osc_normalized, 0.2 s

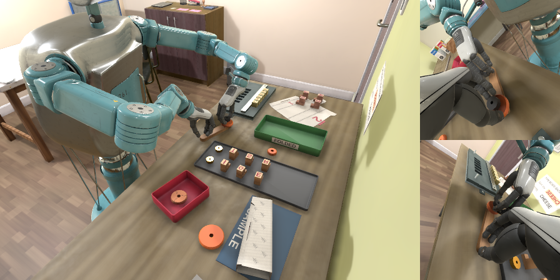R 420 20 30, 1 1 -100, 76 65 2, 18, tips 15 30 124, 24 63 126, 6 63 126. L 498 120 46, 0 1 -100, 40 92 1, 34, tips 15 -22 125, 24 -71 125, 6 -71 125. Base. Camera 654 -723 623, -21 75 -63, 97 24 -3

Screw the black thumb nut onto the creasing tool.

[-0.003, -0.001, 0.002, 0.000, 0.000, 0.000, 0.57, 0.000, 0.000, 0.000, 0.000, 0.000, 0.000, 0.000, 0.000, 0.000, 0.004, 0.000, 0.001, 0.005, -0.005, 0.651, 0.28, 0.000, 0.000, 0.000, 0.000, 0.000, 0.000, 0.000, 0.000, 0.000, 0.000, 0.000, 0.000]
